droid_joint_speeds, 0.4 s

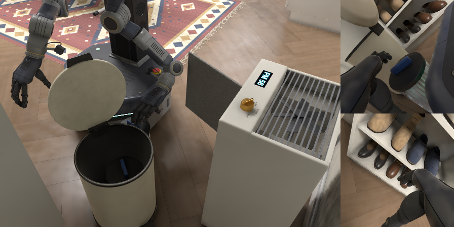R joints -42 7 1 91 -25 -70 44, 427 10 393, 0 0 -100, 100 0 0, 96, tips 15 -12 123, 21 106 124, 4 106 125, -13 107 122, -28 104 102. L joints 79 -18 25 61 65 -82 -144, 177 299 213, 39 5 -92, -92 10 -38, 96, tips 15 34 108, 21 -128 109, 4 -128 110, -13 -128 107, -29 -121 88. Torso joints 220. Camera 851 824 1076, -61 -37 -70, -53 85 1

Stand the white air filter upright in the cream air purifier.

[0.00, 0.00, 0.00, 0.00, 0.00, 0.00, 0.00, 0.00, 0.000, 0.000, 0.000, 0.000, 0.000, 0.000, 0.000, 0.000, 0.000, 0.000, 0.000, 0.000, 0.000, 0.000, 0.000, -0.11, 0.14, -0.02, -0.32, -0.09, -0.05, -0.01, 0.00, 0.000, 0.000, 0.000, 0.000, 0.000, 0.000, 0.000, 0.000, 0.000, 0.000, 0.000, 0.000, 0.000, 0.000, 0.000, 0.000]
